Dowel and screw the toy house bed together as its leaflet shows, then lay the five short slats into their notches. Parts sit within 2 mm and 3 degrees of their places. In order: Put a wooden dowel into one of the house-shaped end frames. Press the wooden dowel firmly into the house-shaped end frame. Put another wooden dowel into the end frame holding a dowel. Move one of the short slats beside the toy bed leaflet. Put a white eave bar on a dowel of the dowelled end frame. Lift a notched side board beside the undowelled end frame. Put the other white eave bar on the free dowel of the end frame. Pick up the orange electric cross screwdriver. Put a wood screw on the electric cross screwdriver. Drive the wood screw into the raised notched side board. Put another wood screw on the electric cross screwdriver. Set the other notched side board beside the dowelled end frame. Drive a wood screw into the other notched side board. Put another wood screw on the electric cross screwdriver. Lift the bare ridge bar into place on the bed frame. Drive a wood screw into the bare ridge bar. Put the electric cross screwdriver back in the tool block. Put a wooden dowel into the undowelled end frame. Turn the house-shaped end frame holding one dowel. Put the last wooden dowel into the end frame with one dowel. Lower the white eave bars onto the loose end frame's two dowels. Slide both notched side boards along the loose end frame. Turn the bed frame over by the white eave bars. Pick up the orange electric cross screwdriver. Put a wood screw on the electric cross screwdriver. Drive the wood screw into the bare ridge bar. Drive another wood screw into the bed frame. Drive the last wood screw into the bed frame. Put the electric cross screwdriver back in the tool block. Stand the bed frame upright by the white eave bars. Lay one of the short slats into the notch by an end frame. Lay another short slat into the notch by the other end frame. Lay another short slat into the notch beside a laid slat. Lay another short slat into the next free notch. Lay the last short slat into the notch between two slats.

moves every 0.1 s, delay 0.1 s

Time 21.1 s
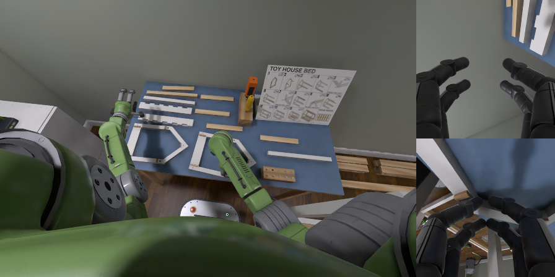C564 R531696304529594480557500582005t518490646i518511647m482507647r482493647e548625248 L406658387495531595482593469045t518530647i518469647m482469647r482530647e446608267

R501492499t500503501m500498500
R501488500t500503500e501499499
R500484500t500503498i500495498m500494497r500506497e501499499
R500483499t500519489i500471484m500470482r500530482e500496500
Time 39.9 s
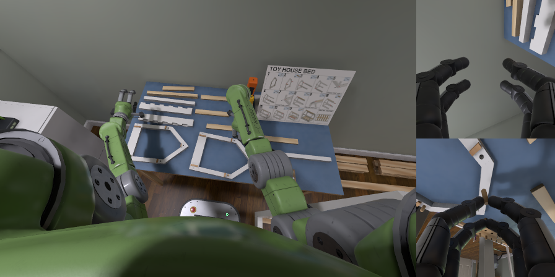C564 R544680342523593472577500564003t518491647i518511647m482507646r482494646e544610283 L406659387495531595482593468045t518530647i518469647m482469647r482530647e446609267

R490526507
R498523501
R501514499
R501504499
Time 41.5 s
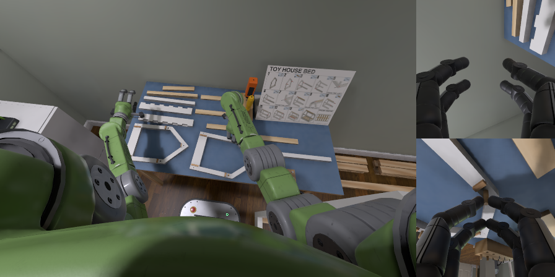C564 R541692346522594474577500564003t518492648i518511647m482507646r482494646e542613289 L406659387495531595482593469045t518530647i518469647m482469647r482530647e446609267

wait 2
Ri500490496m500496498r500504498
Rt500505498i500492497
Rt500502499i500497499m500499499r500501499
Rt500499500i500501500m500501500r500499500
Rt500498500i500501500m500502500r500498500
Rt500498500i500502500m500502500r500498500
Rt500497500i500502500m500503500r500497500
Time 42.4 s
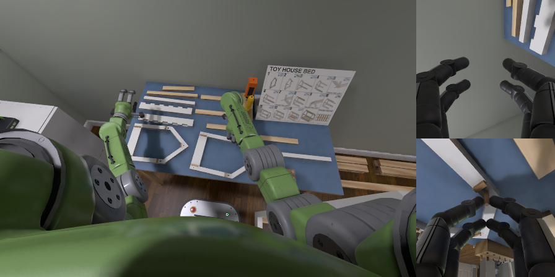C564 R540693345522594474577500564007t518490648i518513648m482508646r482492646e542614289 L406659387495531595482593469045t518530647i518469647m482469647r482530647e446609267

Rt500494499i500505499m500506500r500494500
Rt500495499i500504499
Rt500497499i500501499m500504501r500496501
Ri500498500
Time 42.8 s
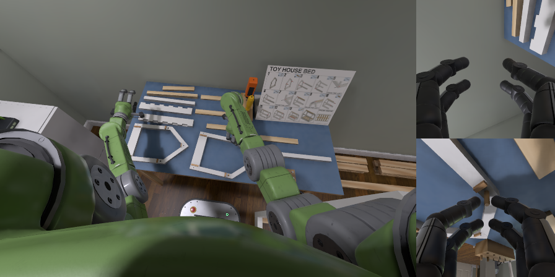C564 R540693345522594474577500564015t518485647i518516647m482513646r482488646e542613289 L406658387495531595482593469045t518530647i518469647m482469647r482530647e446609267

R501499499t500501500
R501497499
R501494499
R502490499
R504489500499500501500
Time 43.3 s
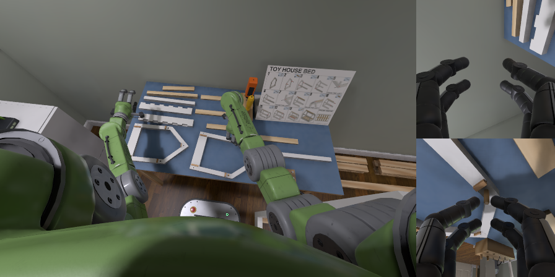C564 R541691345522594474577500564013t518485647i518515647m482515647r482486647e542613288 L406659387495531595482593469045t518530647i518469647m482469647r482530647e446609267

R503493500
hold
hold
Rt500503500i500496500m500497500r500503500
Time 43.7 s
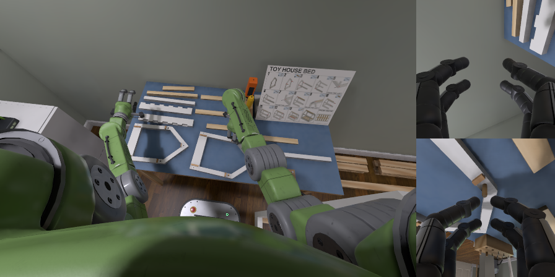C564 R541689345521594473577501564013t518486647i518515647m482515647r482486647e542612288 L406659387495531595482593469045t518530647i518469647m482469647r482530647e446609267

Rt500505500i500494500m500495500r500505500
Rt500505500m500495500r500505500
Rt500505500i500494500m500495500r500505500
Rt500505500i500494500m500495500r500505500
Rt500505500m500495500r500505500
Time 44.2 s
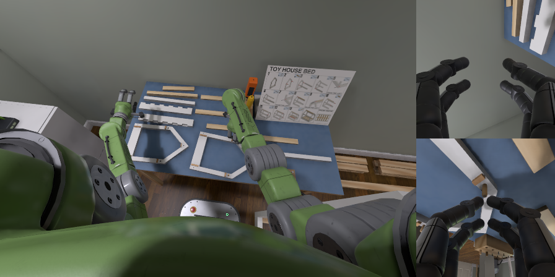C564 R541689345521594473577501564002t518491647i518509647m482510647r482491647e542612288 L406659387495531595482593469045t518530647i518469647m482469647r482530647e446609267

Rt500505498i500492496m500493497r500507497
R500501500t501519490i500473484m500474485r500526485
R500503499t500514493i500479489m500481490r500520490
R501505499t500506498i500490496m500492497r500509497
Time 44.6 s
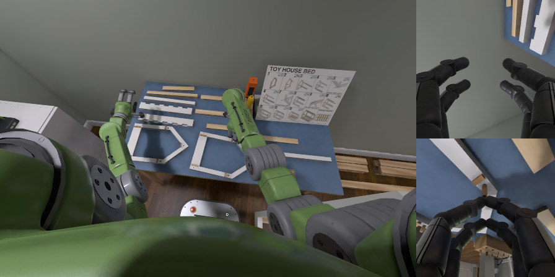C564 R541689346521594473577501564000t518494647i518505647m482506646r482495646e542612289 L406659387495531595482593469045t518530647i518469647m482469647r482530647e446609267

R501506498t500503499i500494498m500496499r500504499
R502508497t500508496i500487494m500489495r500511494
R502509497t501506497i500489495m500491496r500509496
R502510497
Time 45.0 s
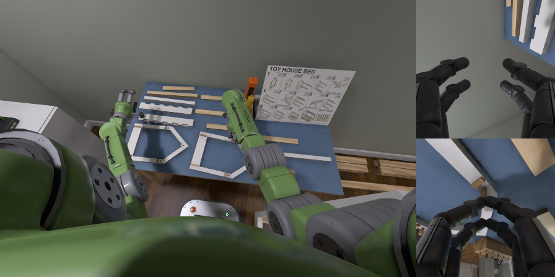C564 R541691346521594474577501564000t518495646i518506647m482506647r482495647e543613289 L406659387495531595482593469045t518530647i518469647m482469647r482530647e447609267

R502512497
R502513496
R502514496
R503515496
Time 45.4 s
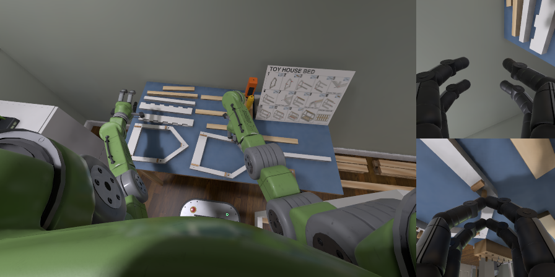C564 R541693347521594474577501564000t517495645i518506647m482506647r482495647e543613290 L406659388495531595482593469045t518530647i518469647m482469647r482530647e447609268

R503517496
hold
hold
hold
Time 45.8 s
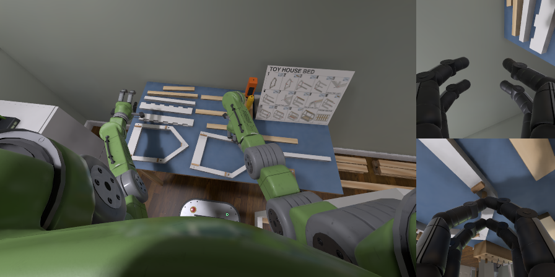C564 R542693348521595475576500565000t516496645i518505646m482506647r482495647e543613292 L406658388495531595482593469045t518530647i518469647m482469647r482530647e447609269

R504501495t501503500i500495498m500495498r500505498e500504497
R503485495498500499500t501500500i500499500m500499500r500501500
R501469501500493501500t499499500i500501500m500502500r500498500
R495459507503485505500t500492500i500508500m500507500r500492500
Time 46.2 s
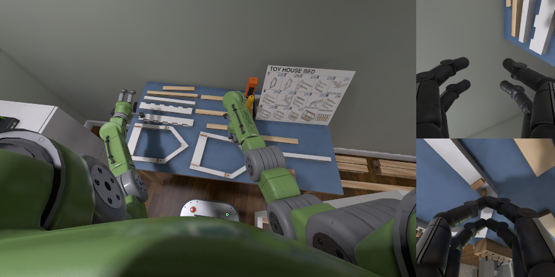C564 R541689345521594474575501566000t517495646i518506647m482507647r482494647e543613286 L406659387495531595482593468045t518530647i518469647m482469647r482530647e446609266

R486469518505479509500t501486501i500513500m500512500r500487500
R477484531505474511500t502481501i500517500m500517500r500483500
R472497541506472511500t501483501i500517500m500517500r500483500
R472506544506473512500
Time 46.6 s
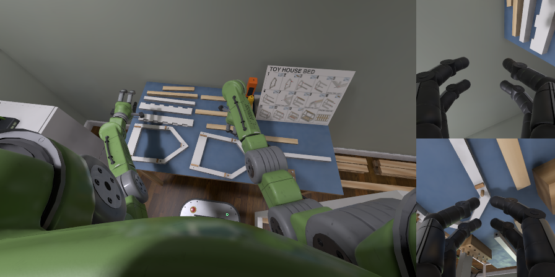C564 R536679355515598486554504584019t518482646i518517647m482517647r482483647e542611289 L406658387495531595482593469045t518530647i518469647m482469647r482530647e446609267

R479514534506474512500
R487519521506477510500m500502500
R494523508505485507500
R499524501504493504500
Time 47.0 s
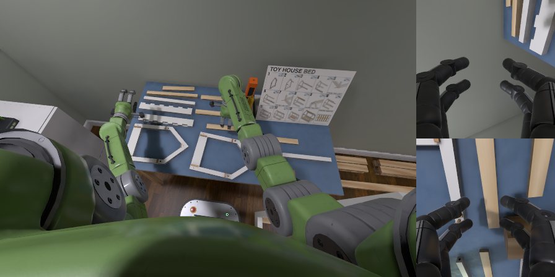C564 R526685368503600496518503598041t518471647i518528647m482529647r482472647e540611295 L406659387495531595482593468045t518530647i518469647m482469647r482530647e447609266

R501516498
R501506498
hold
hold
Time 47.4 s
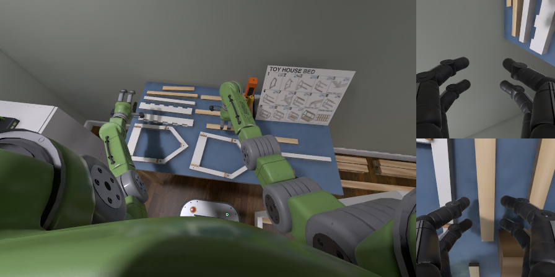C564 R526692370500600499512501599041t518471647i518528647m482528647r482471647e541613296 L406659387495531595482593469045t518530647i518469647m482469647r482530647e446609267

R500508500
R499516500
R499518500
R499516500
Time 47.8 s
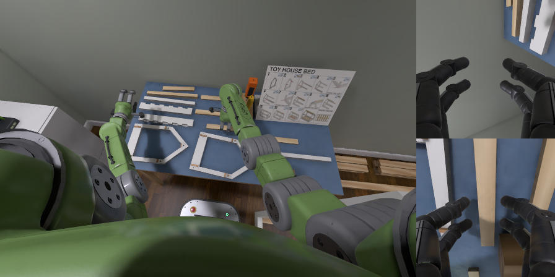C564 R525696370500600499512501599041t518471647i518528647m482528647r482471647e540613298 L406659387495531595482593469045t518530647i518469647m482469647r482530647e446609267

R500514499
R501511499
R501506499
hold
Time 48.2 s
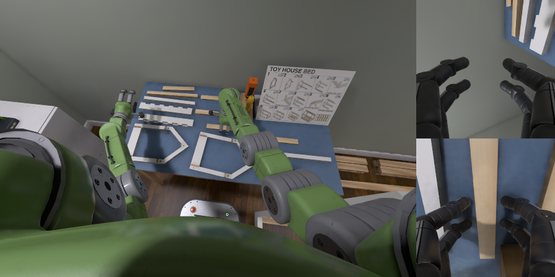C564 R525702370500600499512501599041t518471647i518528647m482528647r482471647e540612299 L406659387495531595482593468045t518530647i518469647m482469647r482530647e446609266

hold
Rt500503500i500497500m500497500r500503500
Rt500509500i500492500m500491500r500509500
Rt500512500i500488500m500488500r500512500
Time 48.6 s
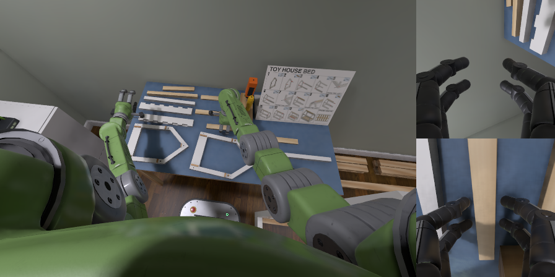C564 R525702371500600500512500599039t518473647i518527647m482527647r482472647e540612300 L406659387495531595482593469045t518530647i518469647m482469647r482530647e446609267

Rt500506500i500495500m500495500r500506500
Rt500511495i500484494m500484494r500516494
Rt500526486i500463480m500463480r500536480
Rt500539475i500448461m500448461r500551462
